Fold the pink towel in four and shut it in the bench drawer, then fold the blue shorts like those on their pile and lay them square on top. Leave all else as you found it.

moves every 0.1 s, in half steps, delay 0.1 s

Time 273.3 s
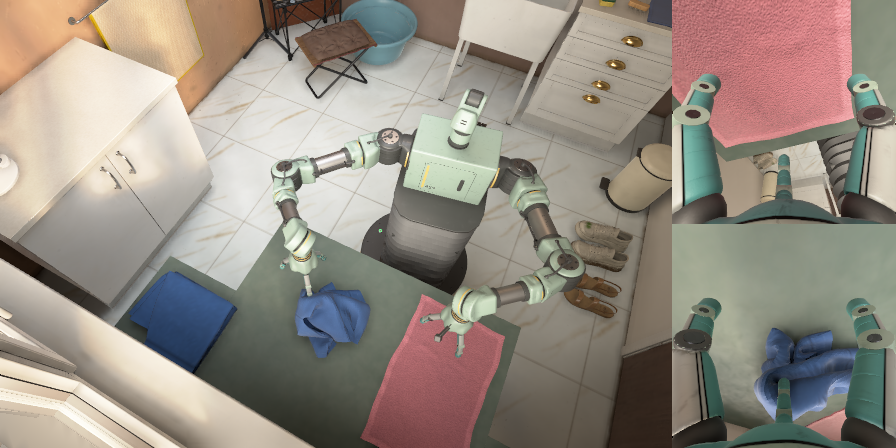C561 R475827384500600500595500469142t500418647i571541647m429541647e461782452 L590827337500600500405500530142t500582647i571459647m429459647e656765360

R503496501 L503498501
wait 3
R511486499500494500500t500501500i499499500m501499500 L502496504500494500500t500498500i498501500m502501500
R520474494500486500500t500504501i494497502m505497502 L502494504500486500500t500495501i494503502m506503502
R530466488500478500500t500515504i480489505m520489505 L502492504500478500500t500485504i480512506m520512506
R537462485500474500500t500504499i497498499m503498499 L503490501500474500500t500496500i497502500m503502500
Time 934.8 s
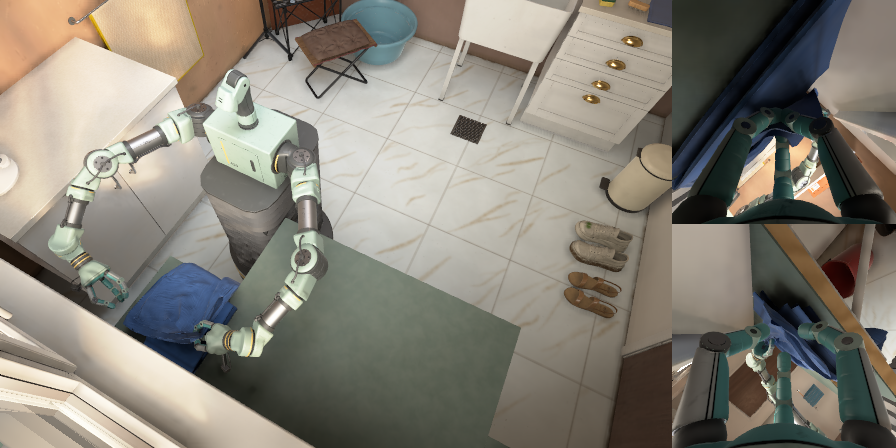C561 R322829365562551441543540581039t500472647i524514647m476514647e308770464 L391834333417552520459467415001t500502647i504494648m488490646e482785376

R497474578468476524500
R499480577468476524500t500498500i502501500m498501500
R503486573467476522500
R506490573468474521500t500498500i502501500m498501500
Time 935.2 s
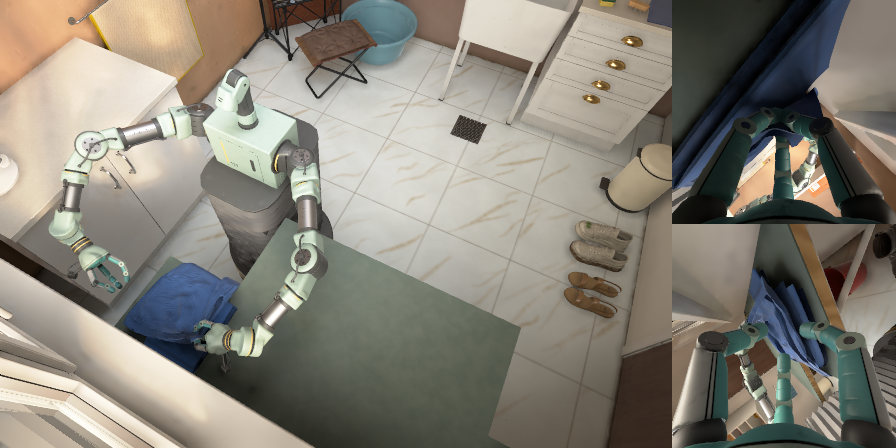C561 R322826376563549440529557577043t500470647i525515647m475515647e302765473 L391834333417552519459467415001t500502647i504494648m488490646e482785376

R510496572469476523500t500499500
R510498572468476524500t500498500e467510567
R513502572468476524500t500499500m499501500
R514506574468476524500t500498500i502501500m498501500
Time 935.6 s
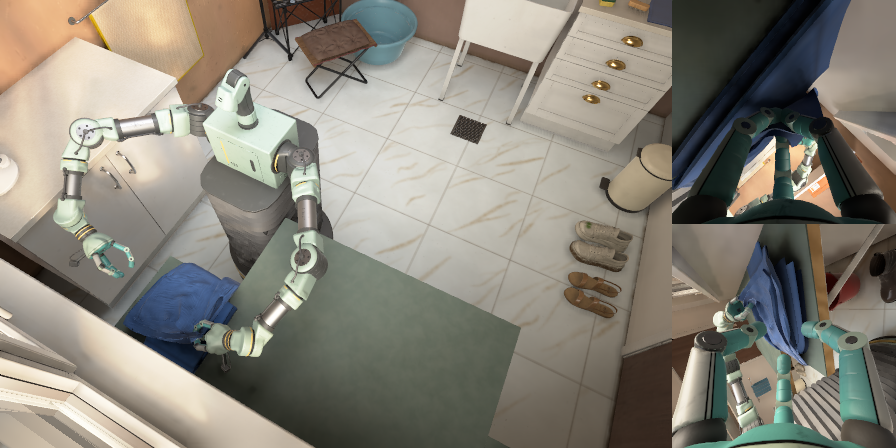C561 R323825389565547440508574567047t500468647i527516647m473516647e295765488 L391834333417553519459467415001t500502647i504494648m488490646e482785376

R517508574469476526500t500499500
R517510574469478526500t500498500
R519512573469478526500t500499500
R518516571468478524500t500498500i501501500m499501500
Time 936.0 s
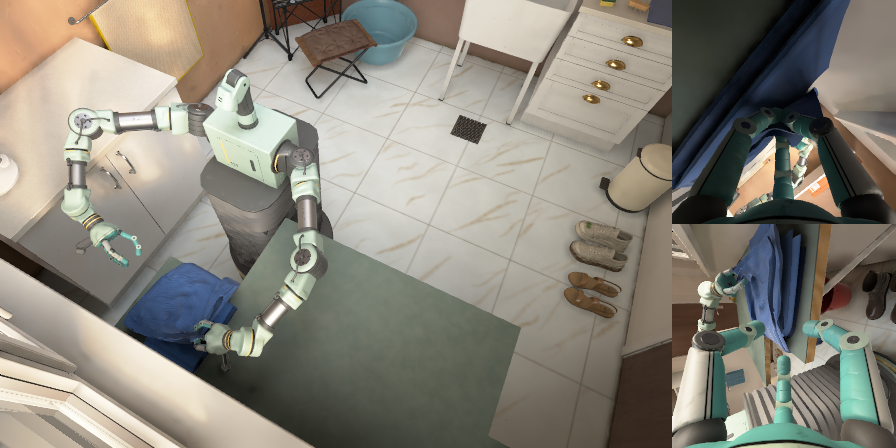C561 R325826399566546440492583555050t500467647i529517647m471516647e292766497 L391834333417553519459467415001t500502647i504494648m488490646e482785376

R518518568468476524500t500499500
R520518564468476524500t500499500i502501500m498501500
R520518559468478524500t500499500
R519520554468478524500t500498500m498501500
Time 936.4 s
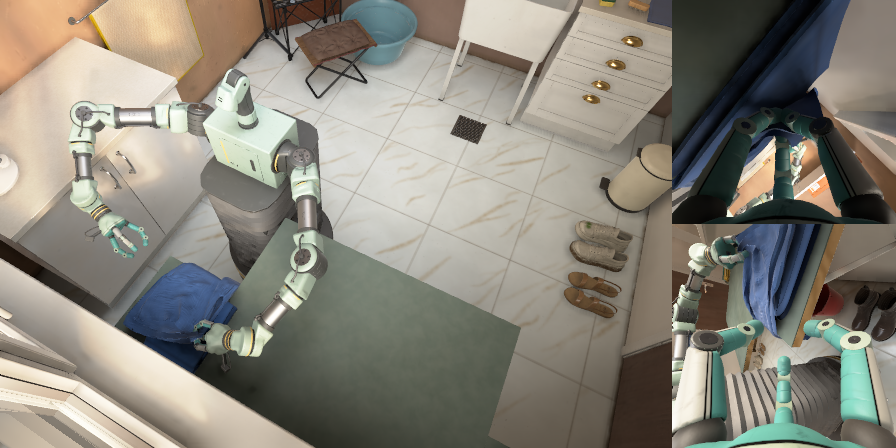C561 R328829410567544441474589537053t500465647i530518647m470517647e289770507 L391834333417553519459467415001t500502647i504494648m488490646e482785376

R518520547469478526500
R519522542469478526500i501501500
R519524536468478524500
R520526533468478524500t500499500i502501500m499501500
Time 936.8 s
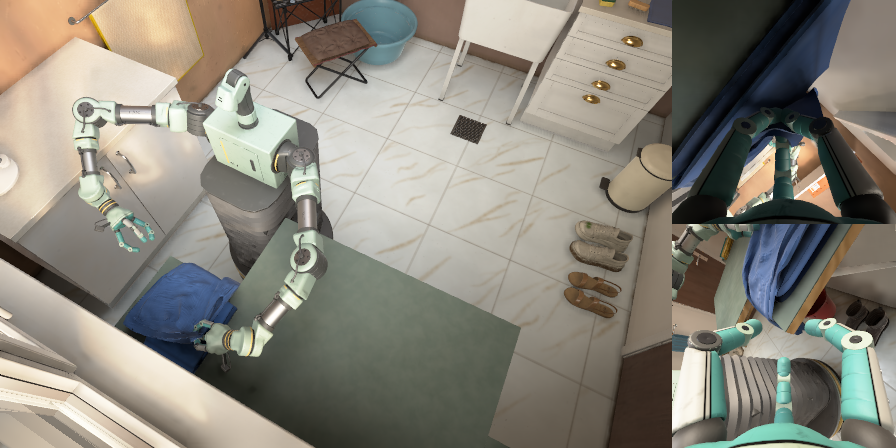C561 R331833418568543441456589514057t500463647i531518647m469518647e288772514 L391834333417553519459467415001t500502647i504494648m488490646e481785376

R521530532468478524500
R520530527469480523500
R517524520477484516500
hold
